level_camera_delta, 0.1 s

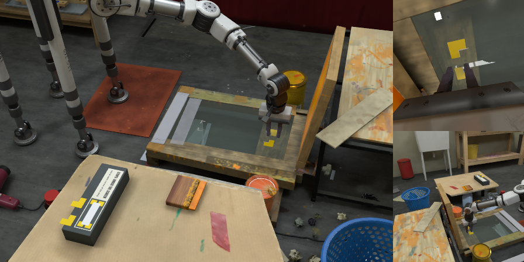R 222 1247 1309, 0 100 0, -95 0 30, 26. Base. Camera 1359, -3 68 73, 100 5 0

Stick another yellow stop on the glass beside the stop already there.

R500500500500500500505 B500500500
